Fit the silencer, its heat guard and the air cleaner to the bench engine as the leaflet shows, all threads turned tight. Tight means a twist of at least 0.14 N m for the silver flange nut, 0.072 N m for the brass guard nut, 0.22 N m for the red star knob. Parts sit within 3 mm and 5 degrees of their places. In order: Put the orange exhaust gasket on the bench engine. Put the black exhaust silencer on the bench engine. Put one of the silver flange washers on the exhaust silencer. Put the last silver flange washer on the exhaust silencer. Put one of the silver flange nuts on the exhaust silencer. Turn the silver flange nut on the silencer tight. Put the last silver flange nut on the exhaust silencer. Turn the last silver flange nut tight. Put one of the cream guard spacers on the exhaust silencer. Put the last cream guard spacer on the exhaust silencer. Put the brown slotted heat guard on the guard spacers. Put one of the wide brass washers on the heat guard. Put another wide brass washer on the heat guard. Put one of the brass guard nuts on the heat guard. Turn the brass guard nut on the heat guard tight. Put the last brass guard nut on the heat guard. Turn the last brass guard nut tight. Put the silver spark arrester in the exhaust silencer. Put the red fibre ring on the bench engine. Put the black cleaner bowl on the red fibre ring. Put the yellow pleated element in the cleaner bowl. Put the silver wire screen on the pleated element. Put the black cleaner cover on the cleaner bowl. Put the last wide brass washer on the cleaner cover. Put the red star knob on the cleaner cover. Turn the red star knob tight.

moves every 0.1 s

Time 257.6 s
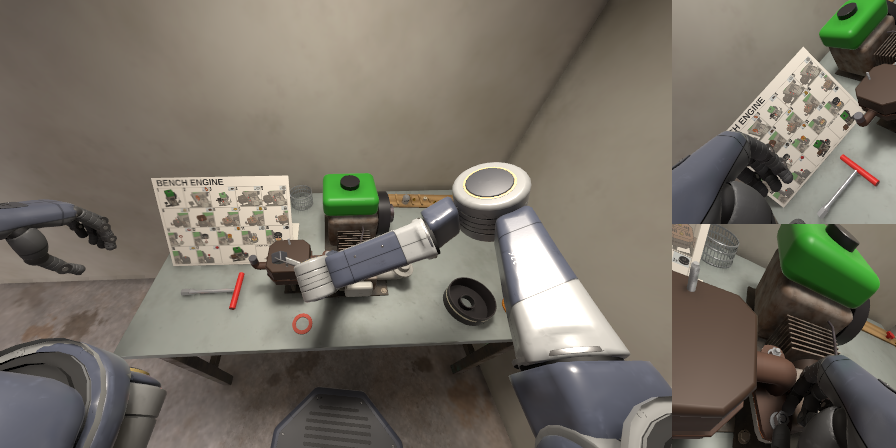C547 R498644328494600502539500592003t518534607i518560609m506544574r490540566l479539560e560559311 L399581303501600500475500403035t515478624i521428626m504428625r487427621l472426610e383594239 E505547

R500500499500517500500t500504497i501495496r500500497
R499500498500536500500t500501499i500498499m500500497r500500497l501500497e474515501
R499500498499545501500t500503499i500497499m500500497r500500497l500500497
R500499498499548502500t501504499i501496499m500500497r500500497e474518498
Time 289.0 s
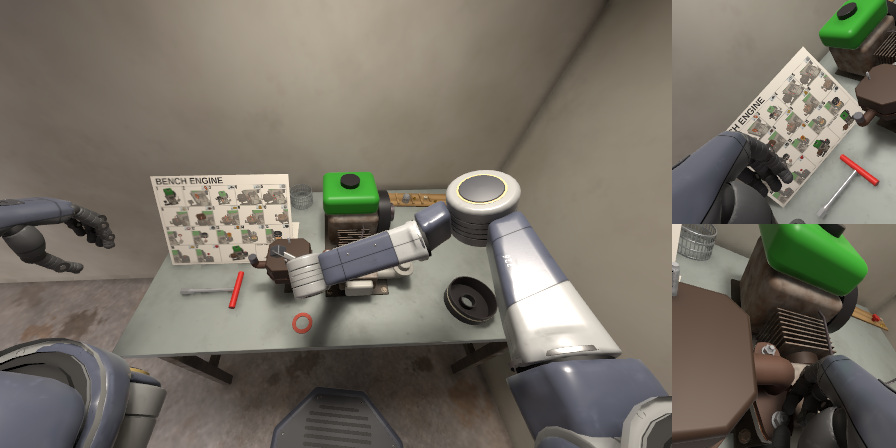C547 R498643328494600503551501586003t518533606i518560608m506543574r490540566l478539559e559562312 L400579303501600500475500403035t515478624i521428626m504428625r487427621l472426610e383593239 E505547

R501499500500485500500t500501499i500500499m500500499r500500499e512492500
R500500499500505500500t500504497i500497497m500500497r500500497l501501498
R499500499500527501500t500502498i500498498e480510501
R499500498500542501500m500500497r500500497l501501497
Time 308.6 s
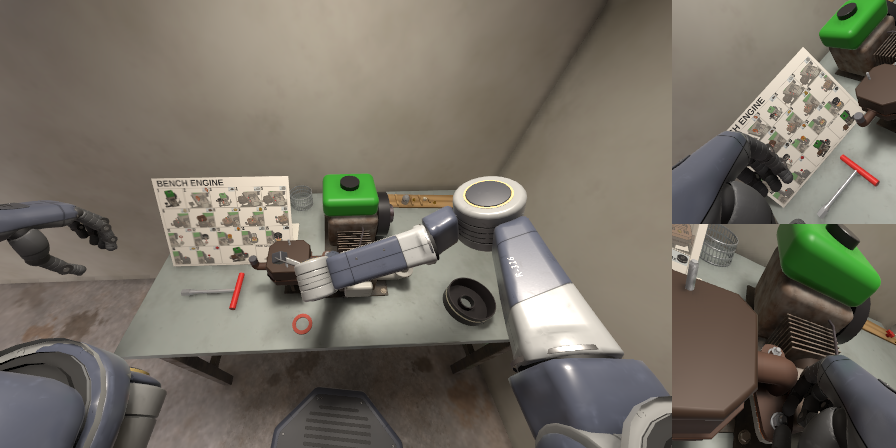C547 R498645328494600502540501592003t517534606i518559607m506543573r490540565l479539559e562565311 L399581303501600500475500403035t515478624i521428626m504428625r487427621l472426610e383594239 E505547

R499499498500536500500i501496499m500500497l500500497
R499499498500545501500t501503499m500500497r500500497l501500497e471518499
R500500498499548502500t501504498m500500497r500500497
R500500499497545504500t501505498i501495498m500500497l501501498
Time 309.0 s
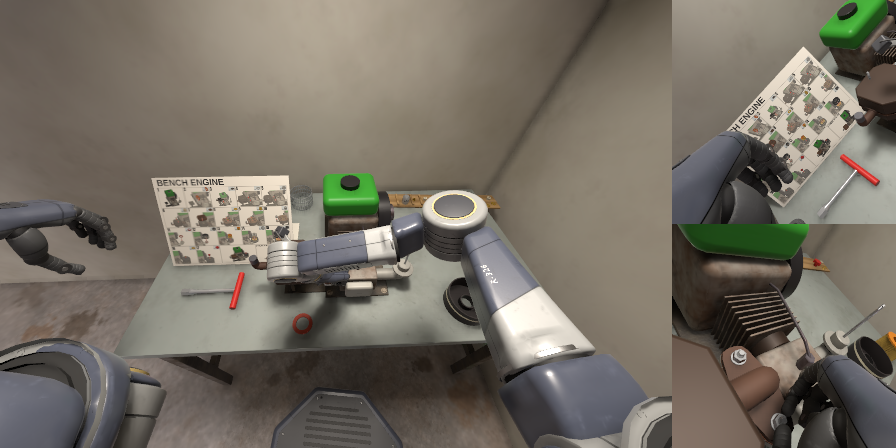C547 R498644328494600505586502552002t517534606i519558607m506544569r490540561l479539556e551571311 L399581303501600500475500403035t515478624i521428626m504428625r487427621l472426610e384594239 E505547

R501500499497538507500t501504498i501496498l500500499e494515497
R501500499498527506500t500501499i500499499m500500501r500500501
R501500499499516503500t500499500i500501500m500500502l500499501
R501500499500507502500t500497500i499503500l500500501
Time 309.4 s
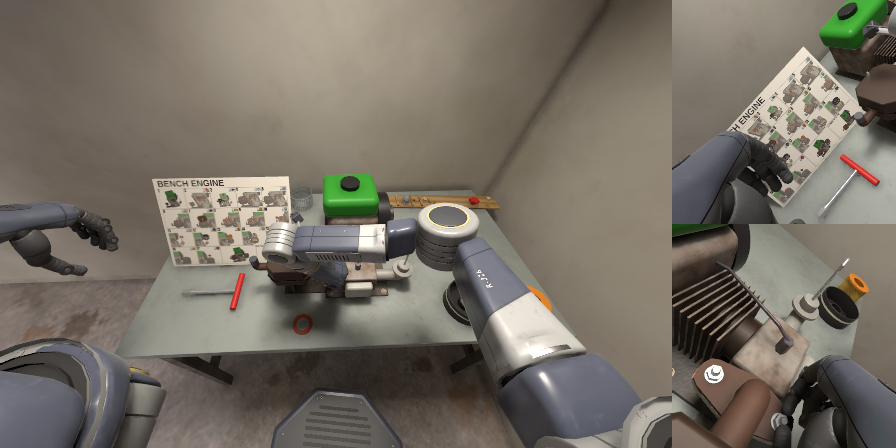C547 R498645328489599505599511511002t517534606i519559607m506543569r490540561l479539555e550577310 L399582303501600500475500403035t515478624i521428626m504428625r487427621l472426610e384595239 E505547

R501500499500502501500
Ri499503500m500500501r500500501l500500501
Rm500500502r500500502l500500502
R501499499500497499500i499502500m500500502
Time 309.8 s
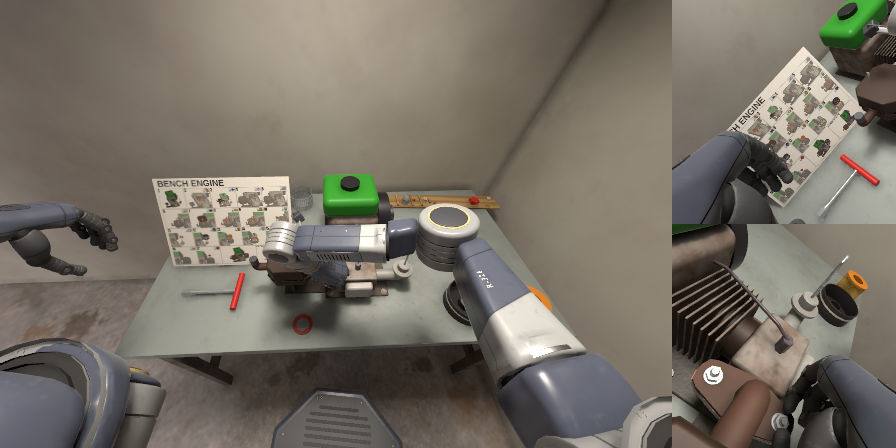C547 R498645327488599505599511511007t517531606i518562607m506543571r490540563l478539557e550577310 L399581303501600500475500403035t515478624i521428626m504428625r487427621l472426610e384595239 E505547

R501499499502480495500i500501500m500500502r500500502l500500502e497489502
R501500500503461492500m500500502r500500502
R501500500503453494500m500500502r500500502l500500502
R502499500502452497500m500500502e521481503
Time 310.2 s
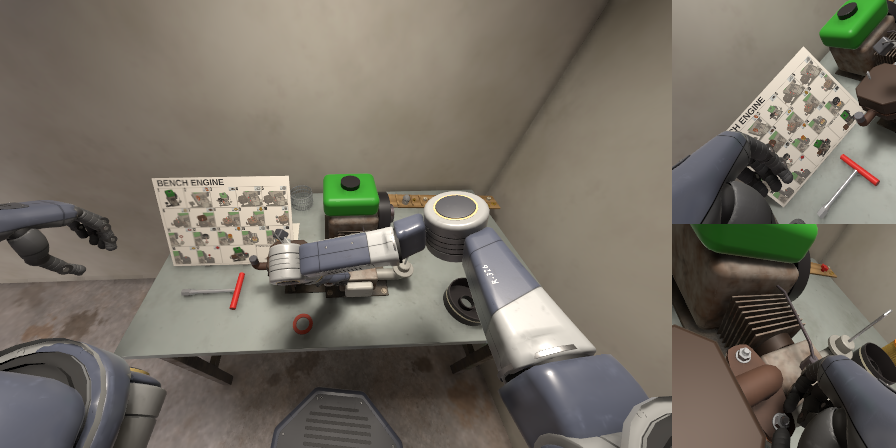C547 R498645328494600504577502564007t517531606i518563607m506543573r490540565l478539559e552571311 L400581303501600500475500403035t515478624i521428626m504428625r487427621l472426610e384594239 E505547

R502499500501452499500l501500501
R502499499500456500500t500504500i500496500e531480500
R501499499500473500500t500505500
Ri500495500
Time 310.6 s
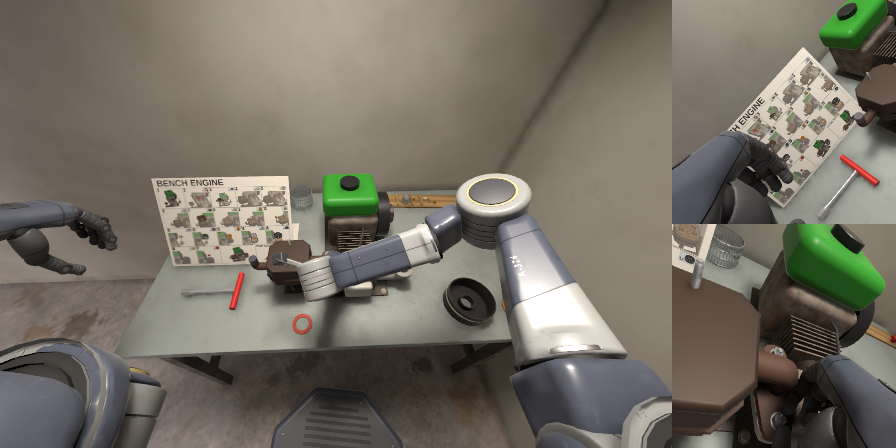C547 R498645328494600501535501594003t517534606i518561608m506543574r490540566l479539559e563563311 L399581303501600500475500403035t515478624i521428626m504428625r487427621l472426610e383594239 E505547

Ri500495500
R499500499t500497500
Ri500499499
Rt501502498i501496497m500500499l500500499
R499500498500505500500t501504498i501495497m500500498r500500499
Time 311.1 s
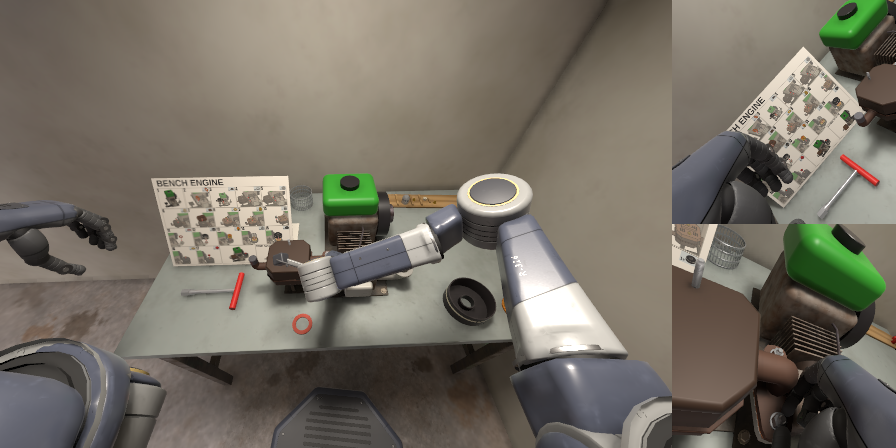C547 R498645328494600502536501593003t517533606i518559608m506543574r490540566l479539559e563563311 L399581303501600500475500403035t515478624i521428626m504428625r487427621l472426610e383594239 E505547

R499500498500510500500t501505498r500500498l500500498
R499500498500513500500i501495498m500500498
R499500498500513500500t501504499i501494498r500501498l500500498
R499500499500513500500t501505498i501494497m500500498e488505500
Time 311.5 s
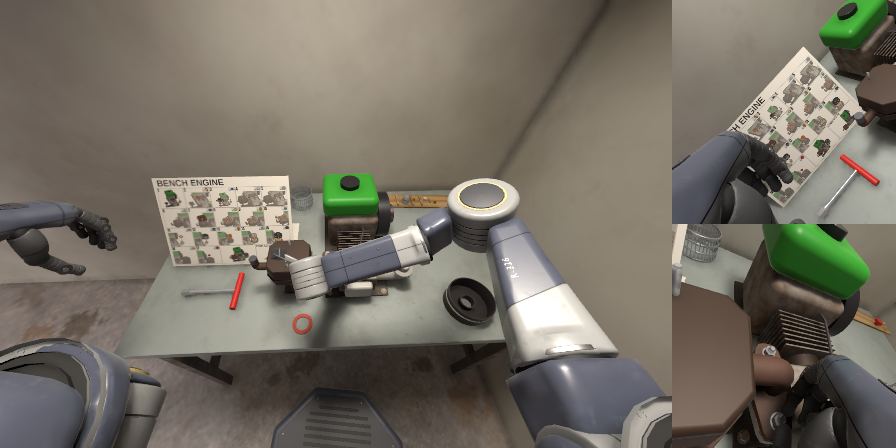C547 R499645328494600503550500587001t517535605i518558608m506543571r490540564l479539557e560566311 L399581303501600500475500403035t515478624i521428626m504428625r487427621l472426610e384594239 E505547

R499500499500513501500t501506498i501493497
R500500499500513501500t501507497i501492496r500500499
R500500499500514500500
R499501499500514500500t501508496i502491495m500500499l500501499e489504500
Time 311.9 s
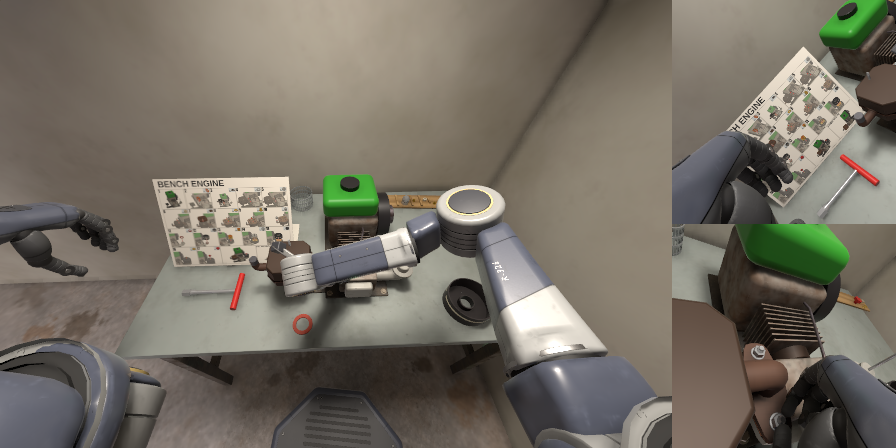C547 R498645328495600504565501576001t517535606i518558608m506543570r491541562l479539557e556569311 L399582303501600500475500403035t515478624i521428626m504428625r487427621l472426610e384595239 E505547

R500501499500513500500
R500500499500513500500t502510495i502489494r499500499
R500500499500514500500
R500500499500514500500
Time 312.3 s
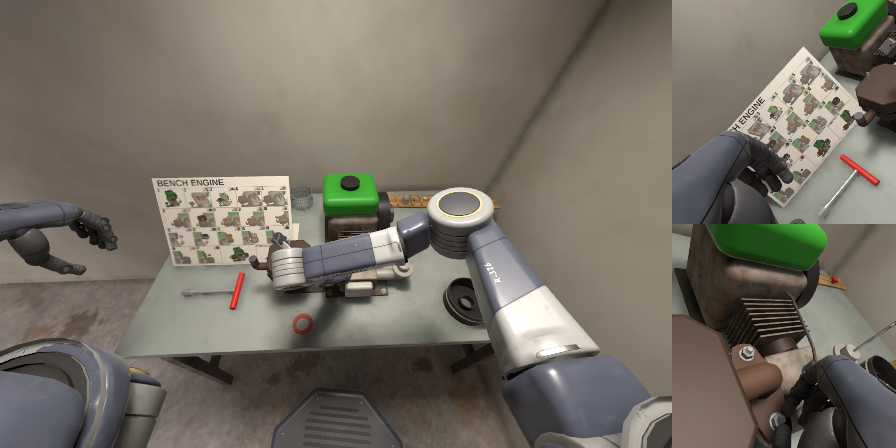C547 R498645328495600505577501564001t517534606i518558608m506543569r490541562l478540556e552570311 L399581303501600500475500403035t515478624i521428626m504428625r487427621l472426610e384594239 E505547

R500500499500513500500t501509496i502491495
R500501500500508500500t500503499i500497499
Rt500499500i500501500
Rt500497500i500502500
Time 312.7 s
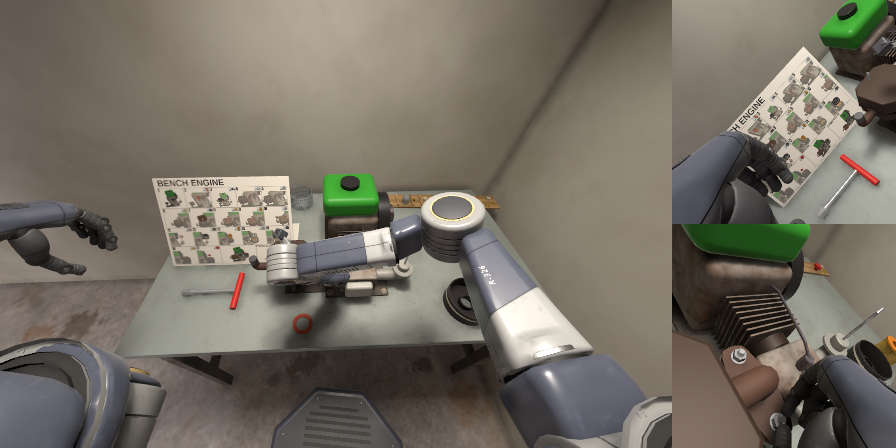C547 R498645328496600505585500553001t517534606i518558608m506543569r490541561l478540556e551572311 L399581303501600500475500403035t515478624i521428626m504428625r487427621l472426610e384594239 E505547

Rt501496502i500504500
Rt500496501
R501499498t500498500
Rt500500499i499502500m500500502r500500502l500500501
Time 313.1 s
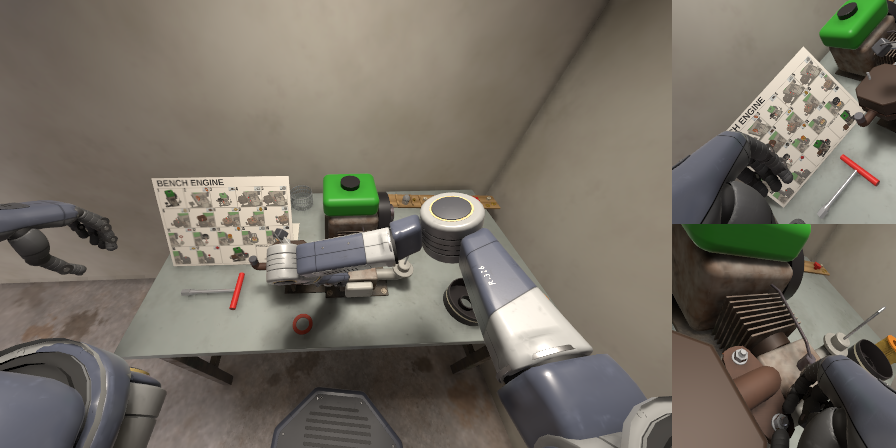C547 R498645328496600505585501553007t517530607i518562608m506543569r490541561l478540556e551572311 L399581303501600500475500403035t515478624i521428626m504428625r487427621l472426610e384594239 E505547

Rm500500503l500499502
Rm500500504l501499503
Rr500500502
Rr500500502
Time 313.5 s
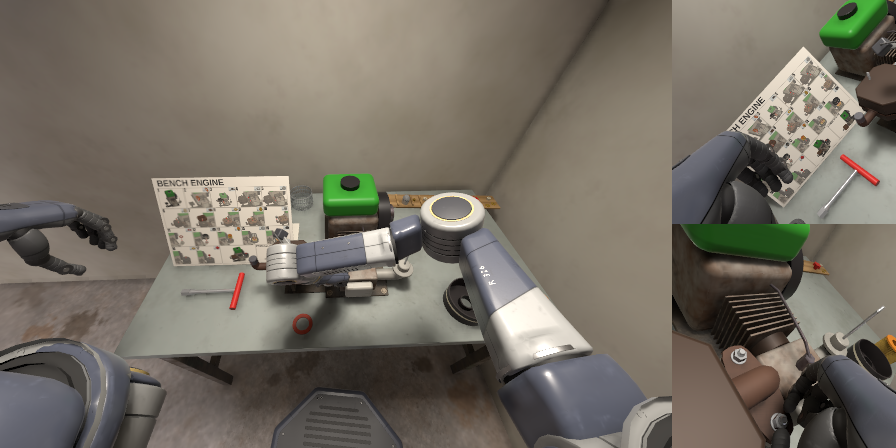C547 R498645328496600505585501553008t517531606i518563608m507543573r490541564l479539558e551572311 L399581303501600500475500403035t515478624i521428626m504428625r487427621l472426610e384594239 E505547

Rm500500501l500500501
R501499499500499500500r500500501l500500501
R500499499500492500500
R500500500500485500500t500504500i501495499e506493501
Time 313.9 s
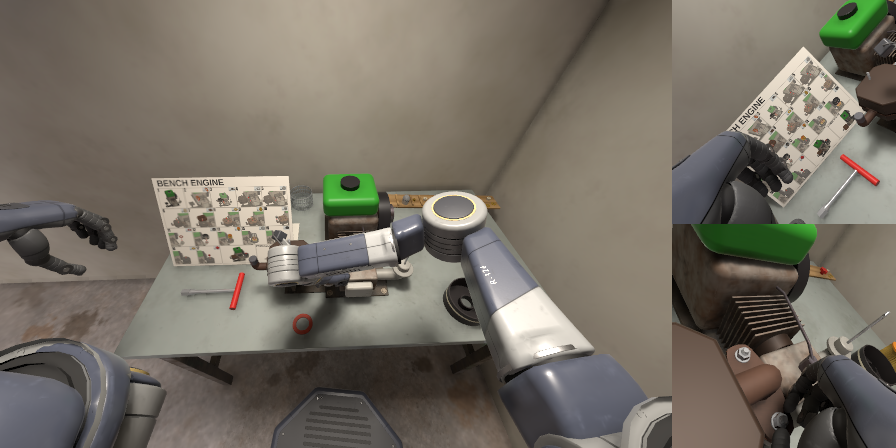C547 R498645328496600505582501557008t517531606i518563608m507543574r490541565l478539559e551572311 L399581303501600500475500403035t515478624i521428626m504428625r487427621l472426610e384594239 E505547

R501500499500489500500t500505500r500500501
Ri501495500
Ri500495500
Rt501502498i501496498
Rt502513492i503486491m500501498r500500497l500500498
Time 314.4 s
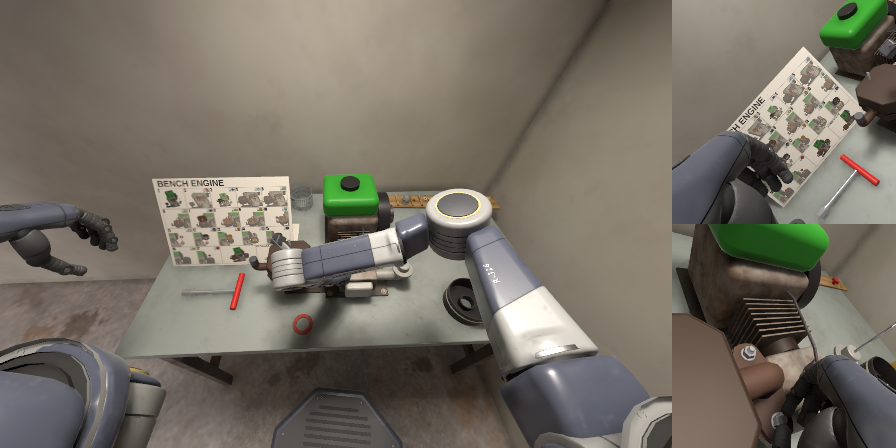C547 R498645328496600504576500565001t518535606i518558608m507543574r490541566l478539560e553570311 L399581303501600500475500403035t515478624i521428626m504428625r487427621l472426610e384595239 E505547

R501500499t503522485i505478483m500500497l501500497
Rt504525483i506476481m500500497r500500497
Rt504527481i507474479m500500497r500500497l501501497
R501500499500505500500m500500497r500500497
